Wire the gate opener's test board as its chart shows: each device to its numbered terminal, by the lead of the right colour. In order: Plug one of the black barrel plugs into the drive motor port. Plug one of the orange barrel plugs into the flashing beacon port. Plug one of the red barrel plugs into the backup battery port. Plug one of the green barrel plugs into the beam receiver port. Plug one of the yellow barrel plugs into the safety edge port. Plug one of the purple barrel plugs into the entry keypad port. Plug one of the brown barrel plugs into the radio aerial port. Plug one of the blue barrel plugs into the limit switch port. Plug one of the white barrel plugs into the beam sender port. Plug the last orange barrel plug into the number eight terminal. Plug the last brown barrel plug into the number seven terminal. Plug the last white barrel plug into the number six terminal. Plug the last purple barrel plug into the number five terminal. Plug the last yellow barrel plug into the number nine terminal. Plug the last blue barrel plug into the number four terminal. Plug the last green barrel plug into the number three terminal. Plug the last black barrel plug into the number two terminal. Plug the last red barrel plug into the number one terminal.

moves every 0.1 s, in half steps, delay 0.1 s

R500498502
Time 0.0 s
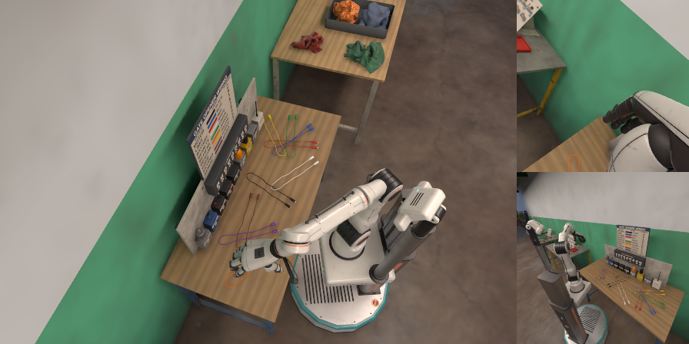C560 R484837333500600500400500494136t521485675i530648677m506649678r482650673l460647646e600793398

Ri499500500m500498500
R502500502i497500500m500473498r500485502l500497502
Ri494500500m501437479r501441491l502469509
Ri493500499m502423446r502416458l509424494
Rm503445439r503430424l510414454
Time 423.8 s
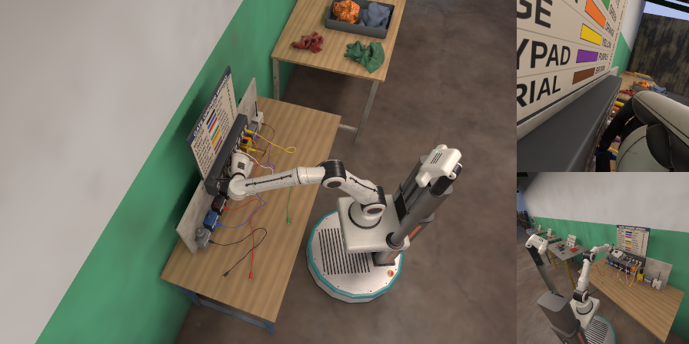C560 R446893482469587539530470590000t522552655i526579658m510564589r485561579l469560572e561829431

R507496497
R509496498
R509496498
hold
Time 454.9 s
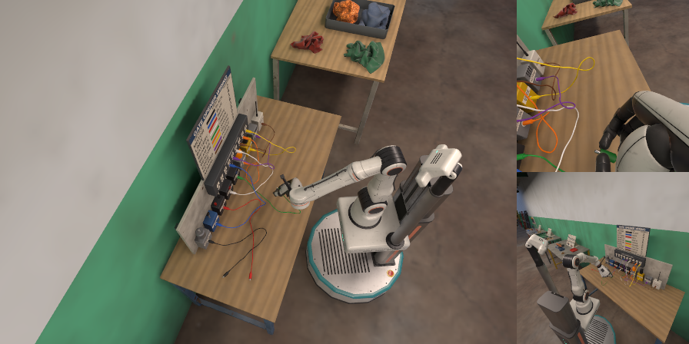C560 R504920460436574520563536569000t522552655i526580657m509564589r485561580l468559572e616809434

R500616529505506466500i502490494
R494602521504506472500
R493588515502504478500
R496572509501502484500
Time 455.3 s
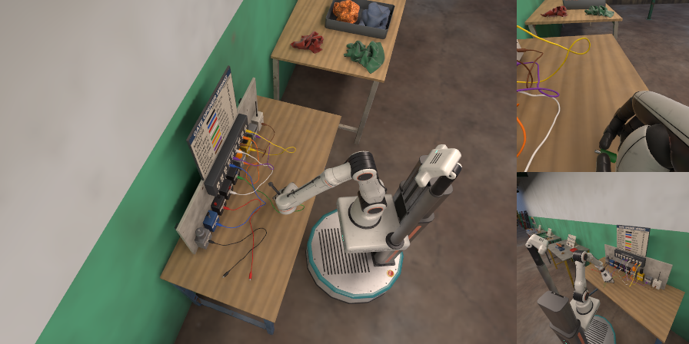C560 R505945465456586525573519566000t521552655i526580657m509564589r486561579l468559572e589814431

R499550506500500490500
R499530504501500494500t504510496
R502514502
Rt503507497i501493496
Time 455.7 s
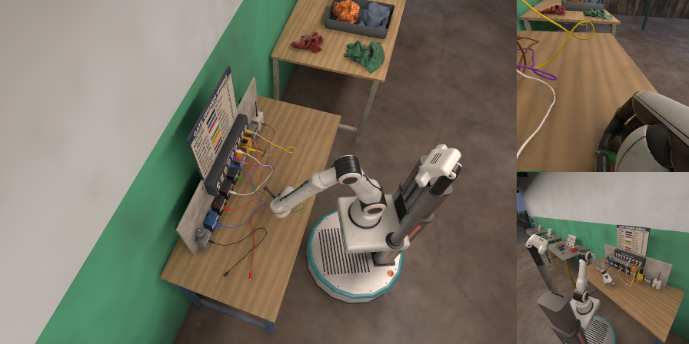C560 R504956467463589526575512565000t522552655i526580657m509564589r486561579l468559572e575820430

Rt503508497i501492497
Rt502509496i501491496
Rt502510496i501490495
Rt502507497i501494496m500499502r500499502l501499502
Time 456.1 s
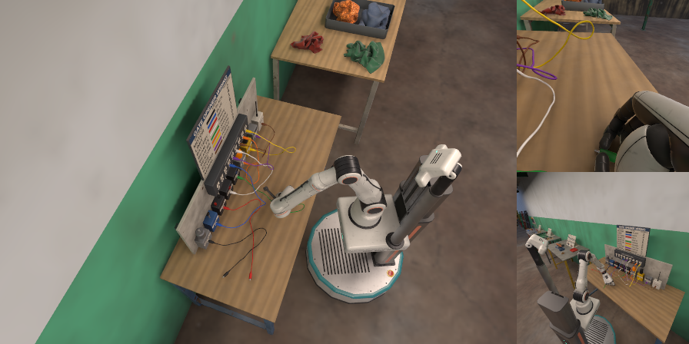C560 R504956467462589526575512565000t523552655i526579657m509564589r486561579l468559572e575820430

R500500500t502500499i500501498m500499508r500498506l501498505
Rt501495500i499507499m499498513r500496511l501497510
Rt501493501i499508500m500499508r500498507l501498506
Rt500493501i499507501m500500503
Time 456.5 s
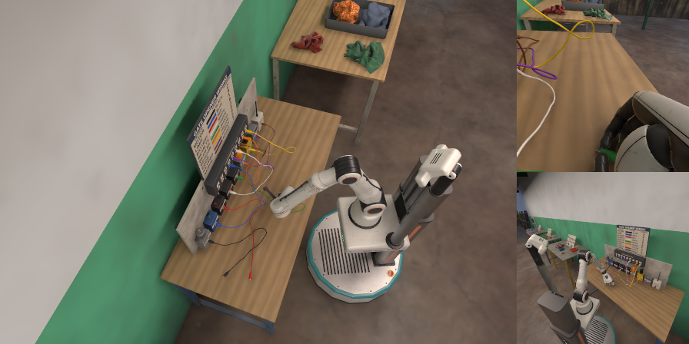C560 R504956467463589526575512565002t524549654i525584656m509562599r486558588l469556580e575820430

Rt500497500m500500503r500500503l501500502
hold
R502498500r500500503l500500503
R502496500m500500503r500500503l500500502
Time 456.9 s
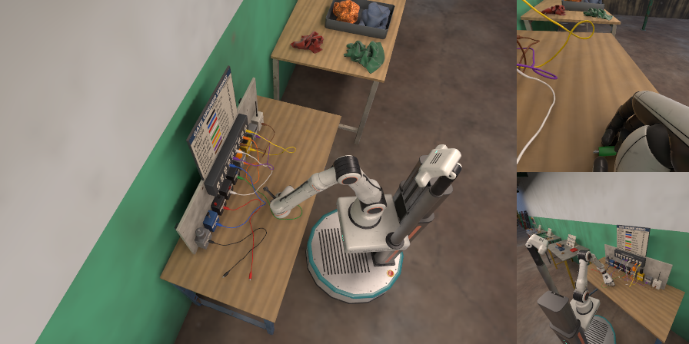C560 R504956467462589526575512565009t524545655i525588656m509561603r486558591l470556583e575820430

R502496500
R505496495i500499500l501500501
R510496490498498500500
R513498488
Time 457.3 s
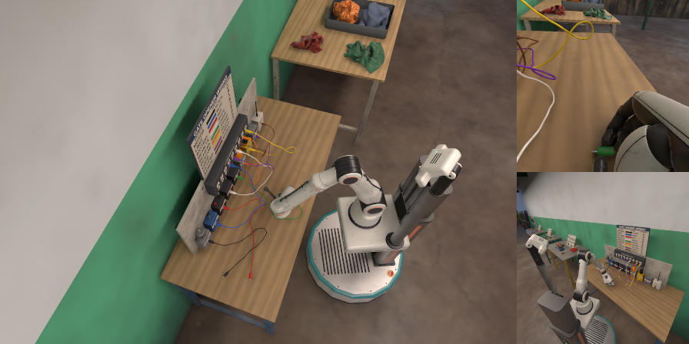C560 R505955466462589526575512565009t524545654i525589657m509561605r486558594l470556584e575820430

R512502490
R507506495
R502508498
hold
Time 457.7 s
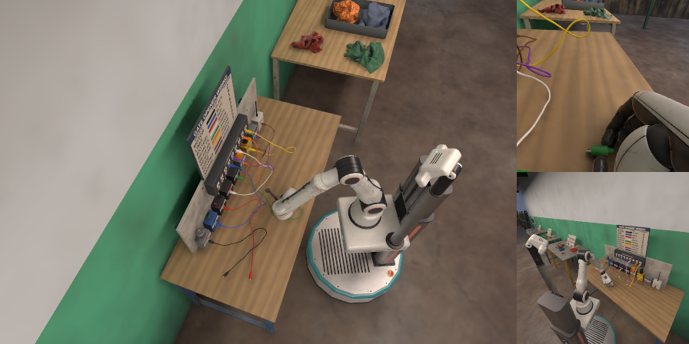C560 R507956464462589525574513566009t524545654i525588656m509561605r486558594l470556585e577819430

hold
R500504500t500501500i499499501
Rt500505500i500496501
hold
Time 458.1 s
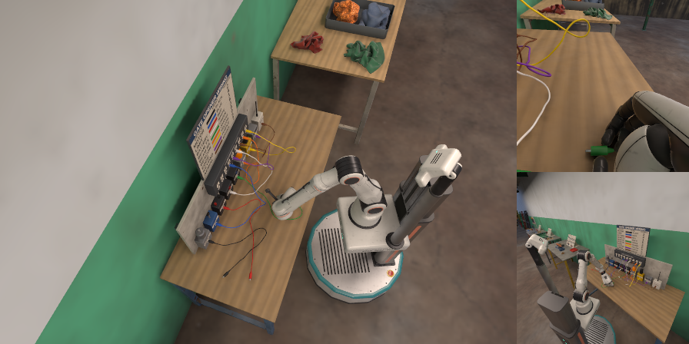C560 R507956464463589525574512566008t524545655i525587656m509561605r486558594l470556585e576819430

Rt500504500i500496501
Rt500503500i500496501
Ri500496501
Rt500500499i500499500
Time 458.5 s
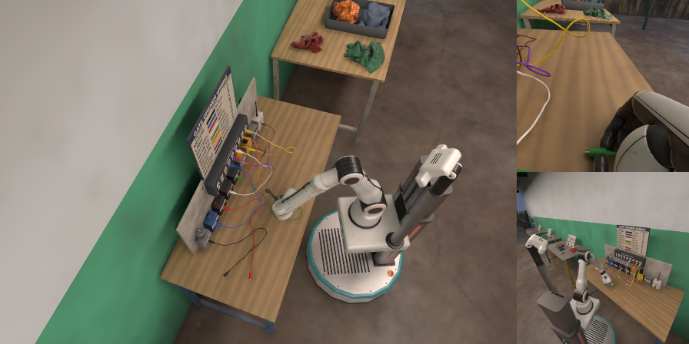C560 R507956464463589525574512566001t524550655i526582656m509561605r486558594l470556585e576819429

Rt501504498i501496499m500500498r500500498l500500498
Rt501508497i501493497m500499495r500500496l501500496
Rt501509496i501492496r500500496
Rt501509496m500500495r500500496l501501496
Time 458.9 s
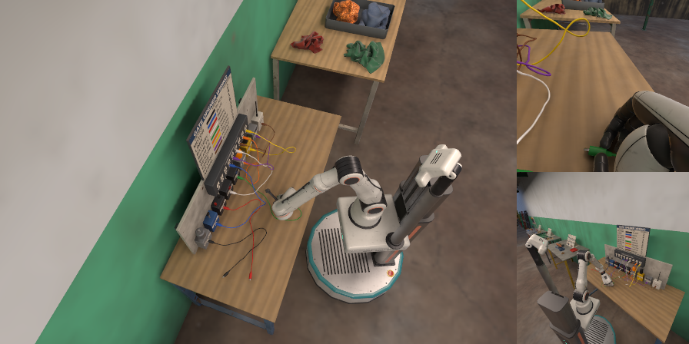C560 R507956464463589525574512566000t525551654i526580656m509561602r486557591l470556582e576819429

Ri501493497m500500495r500500496l501501496
Rr500500496
Rm500500496r500501496l500501497
Rm500500496r500501496l500501497
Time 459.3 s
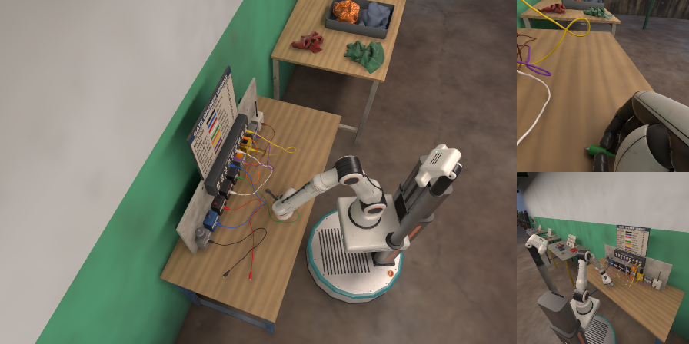C560 R507956464463589525574513566000t525551654i526580655m509561596r486557586l470557577e576819429

hold
Rm500501496r500501496l500501497
hold
hold
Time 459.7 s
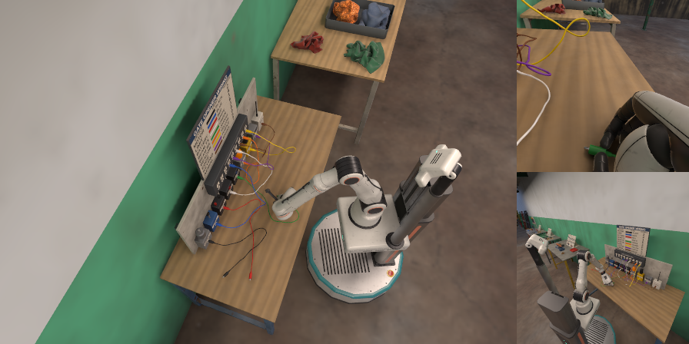C560 R507956464463589525574513566000t525551654i526580655m509562591r486558582l470558574e576819429

R502486502499500504500t501510495i502491496m500502498r499502498l500501499
R502468502498500508500t501513494i502488495
R500442502500500512500t500509496i501492496
R496420501501498516500t500506498i501495498r500502499
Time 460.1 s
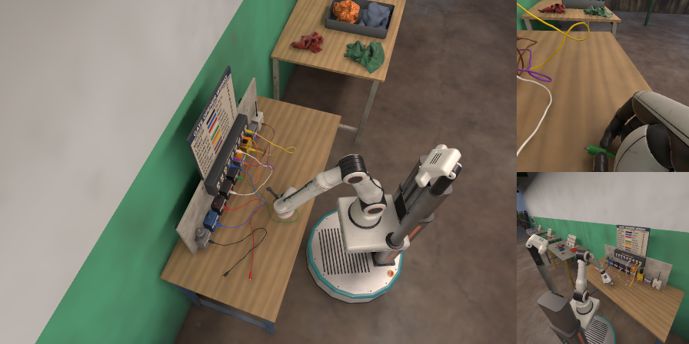C560 R506952464459588525574516566000t526551654i526579656m509564589r486560580l469559572e580818430

R490396500500494518500r500501499
R484382499502490519500t500507497i501494497
R474378499507486514500t500509496i501492496
R466378497513484509500t500510495i501491495
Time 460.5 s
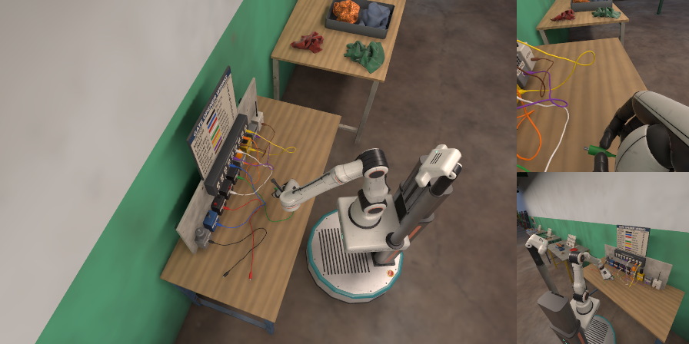C560 R503928464446581523567525570000t525551655i526579656m509564589r486561579l469560572e599811432

R456382497518482502500t501512494i502490494
R445384497523478496500t501513494i502489494
R431396496529478486500t501514493i503488493
R420410494533480476500t501515493i503487493
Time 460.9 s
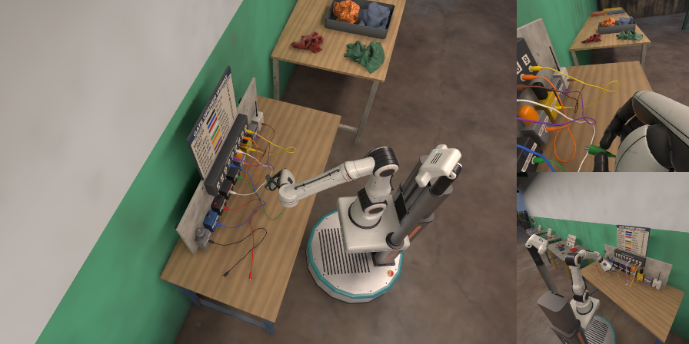C560 R493901463443579525554513583000t525551655i526579656m509564589r486561579l469560572e608810433

R409436494533482468500
R407464496531486466500
R408492500529492469500
R416512503523498476500
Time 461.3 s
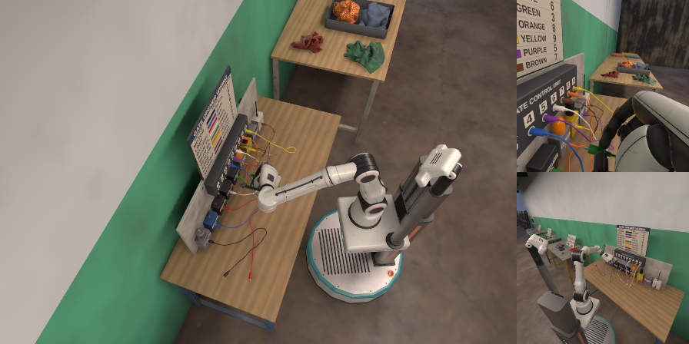C560 R474889463461584537543481588000t526552655i527580656m509564589r486561579l469559572e590814429

R425522507515500487500
R438522512507502497500
R459516512
R474510509
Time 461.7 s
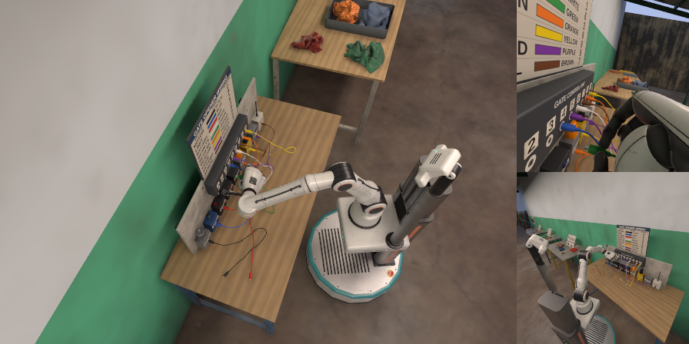C560 R460893465470584545541469586000t526552655i527580656m509564589r486561579l469560572e569824425

R489502506499500504500
R498500502t501512494i501488494
Rt500508496i500492496
Rt500506497i500494497
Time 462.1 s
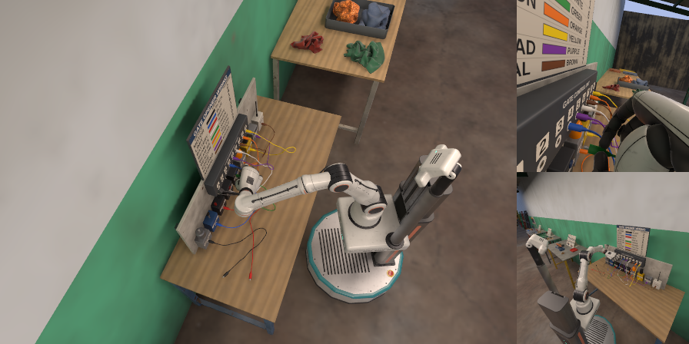C560 R457894466469584545542470586000t526552655i527579656m509564589r486561579l469559572e566826425

hold
hold
hold
hold
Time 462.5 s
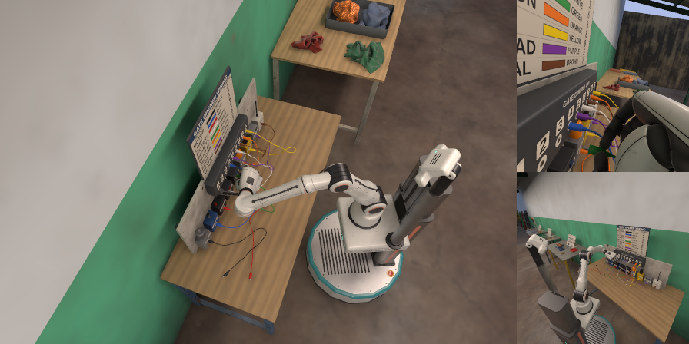C560 R457894466469584545542470586000t526551655i526579656m509564589r486561579l469559572e566826425

hold
R480498510502494500500
R461498521502488500500
R459498520
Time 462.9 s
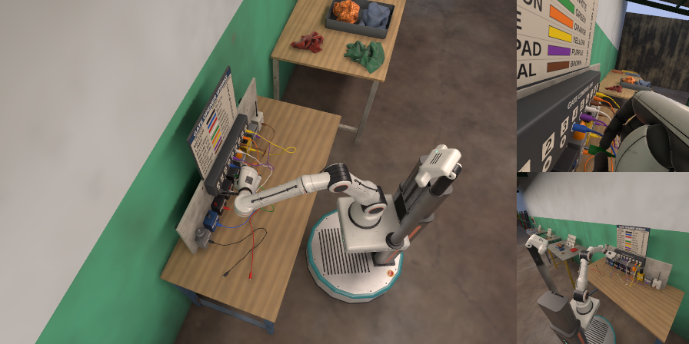C560 R454894467467583544539469587000t526551655i526579656m509564589r486561579l469559572e565826425

R471496514t500508496i501492496
R480498508502498502500t500507497i501493497
R486498507t500508496i501492496
R489498506t500507497i501493497
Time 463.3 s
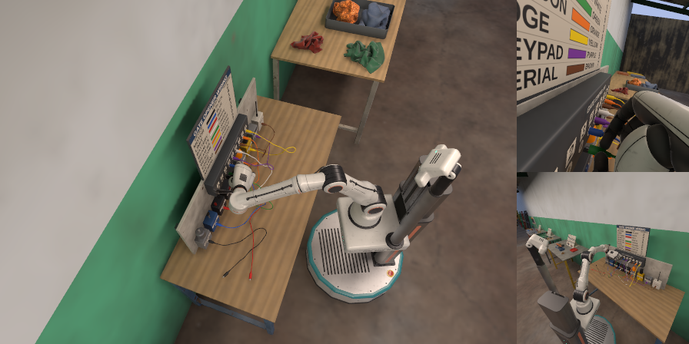C560 R447894470466583544537469587000t525551655i526579656m509564589r486561579l469560572e561830426

R491498504i501494497
R495496503t500506497
Rt501508497i502492496
Rt501509496i502491495
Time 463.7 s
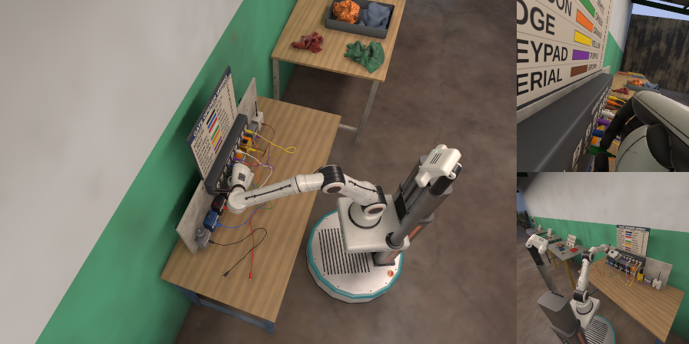C560 R446894471466583544537469587000t525552655i526580656m509564589r486561579l469559572e560831426

Rt501511495i502489494
Rt502513494i502487493
R498498502t502514493i503486492
R496498501500502500500
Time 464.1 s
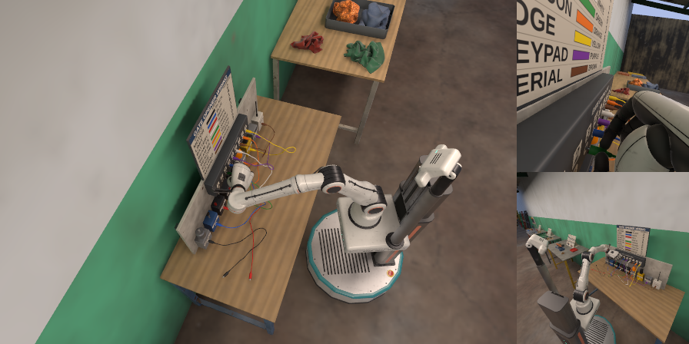C560 R446894471466583544537469587000t525552655i526580656m509564589r486561579l469560572e560831426

R491498502
R489496502500502500500
R489496504500502500500
R487496504
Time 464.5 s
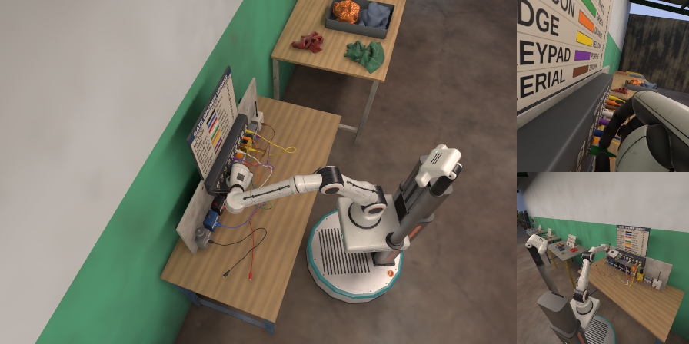C560 R444893471467583545539469587000t523552654i527580657m509564589r486561579l469559572e558832426

R487498504500500500500
R487498505
R489500506t505513495
hold
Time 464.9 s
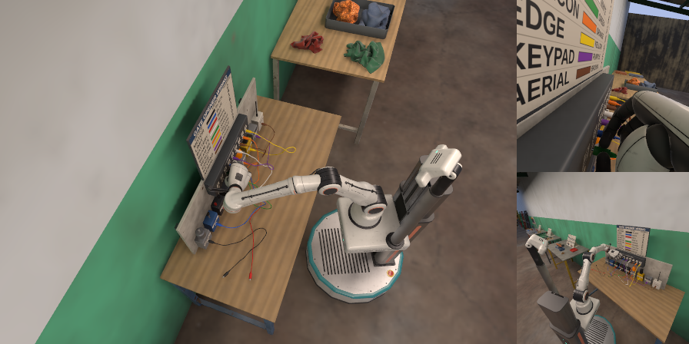C560 R443893471467583545540469587000t522553654i527580657m509564589r486561579l469560572e556834426

R495498503
R500498502
R504498501500498500500
R508498502500496500500
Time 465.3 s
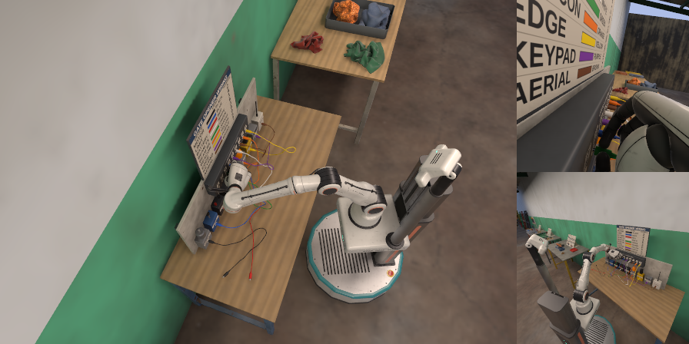C560 R443894471467583545539469587000t523553654i527580657m509564589r486561579l469559572e556834426

R508498502t505512495
Rt504507497i500489494
Rt504505498i500493496
hold
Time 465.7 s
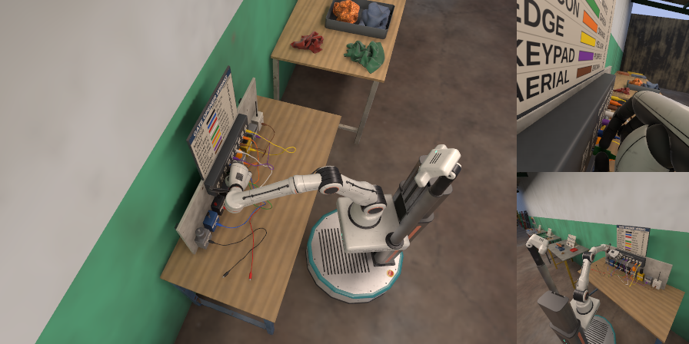C560 R443894471466583544538469587000t524552655i526579657m509564589r486561579l469559572e558833426

Rt503507497i501493496
hold
Rt501504499i500496498
Rt500501500i500499500
R502498502t500499500i500501500
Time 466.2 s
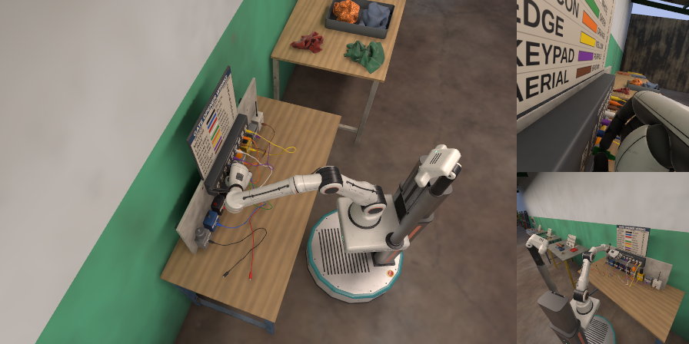C560 R443894471466583544538469587000t525551655i526579657m509564589r486561579l469559572e558833426

Rt500498500i500502500
Rt500497500i500503500
Rt500497500i500503500
Rt500496500i500504500m500500501r500500501l500500501
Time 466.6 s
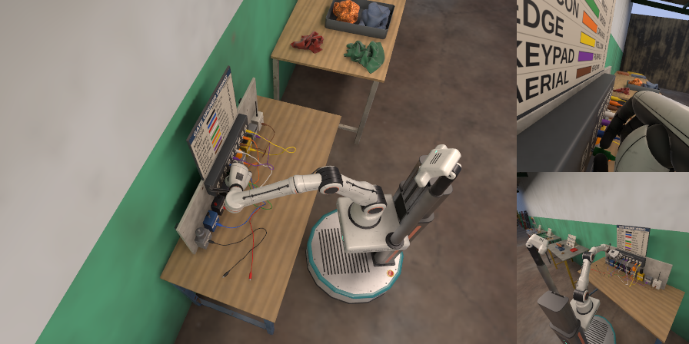C560 R443894471466583544538469587003t525549655i526582657m509564589r486561579l469560572e558833426

Rt500499500i500504500m500499507r500499502l500499502
Rm500497510r500497509l501497507
Ri499501500m500498511r500498506l501498505
Rt499500499m499500508r500496506l501498507
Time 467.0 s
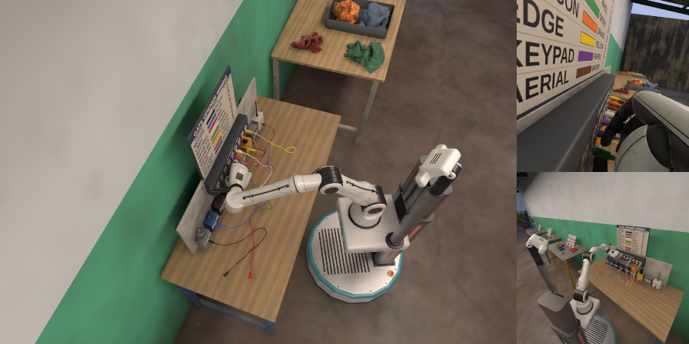C560 R443894471466583544538469587006t525547655i526586657m509561597r486559585l469557577e558833426

Rm499501506r500498505l501499506
R506500499
R515502499r500500503
R521504496r500501502l500500501
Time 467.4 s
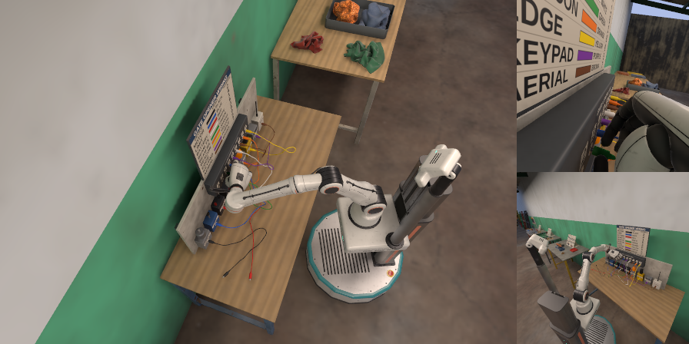C560 R444894471466583544538469587006t524547654i525587657m509562604r486556591l470556584e558832426

R525504497m500500501r500501502
R521504498
R513500498
hold
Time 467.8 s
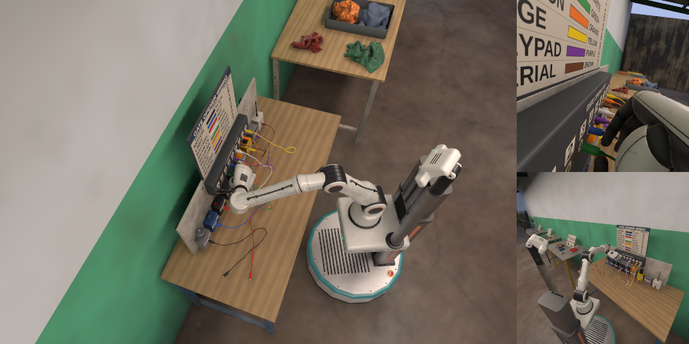C560 R448895470466583544538469587006t524547654i525587657m509561605r486557593l469556584e561829426

hold
Rt500501500i500498499
Rt500505500i501494499
hold
hold
